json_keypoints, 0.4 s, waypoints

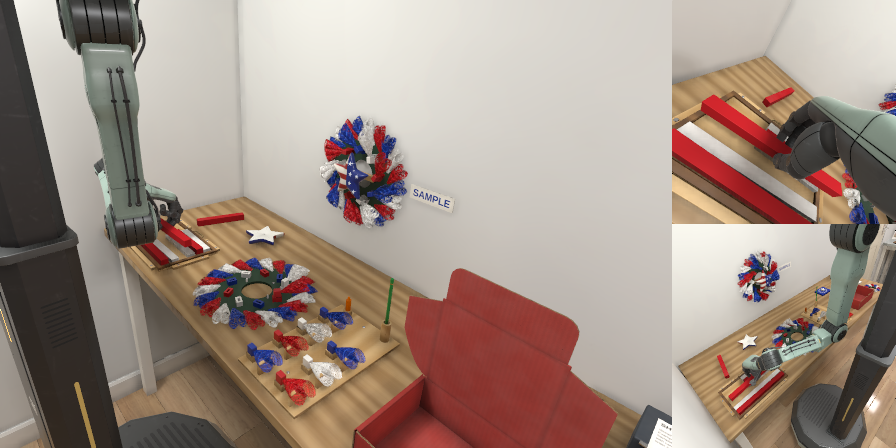R 311 350 882, 6 0 -100, 100 -2 6, 19, tips 19 42 148, 30 81 149, 8 80 149, -14 52 67. Camera -251 -872 1479, 70 59 -41, 66 -75 6
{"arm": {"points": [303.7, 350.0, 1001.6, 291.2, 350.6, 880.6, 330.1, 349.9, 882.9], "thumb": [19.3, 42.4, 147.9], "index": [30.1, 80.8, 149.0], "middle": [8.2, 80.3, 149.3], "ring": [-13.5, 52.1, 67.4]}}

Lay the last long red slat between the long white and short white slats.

{"arm": {"points": [297.1, 356.0, 990.8, 291.0, 356.2, 870.3, 315.3, 355.8, 871.5], "thumb": [19.2, 56.7, 143.4], "index": [29.5, 75.2, 147.9], "middle": [7.3, 72.4, 145.9], "ring": [-13.5, 52.2, 67.4]}}
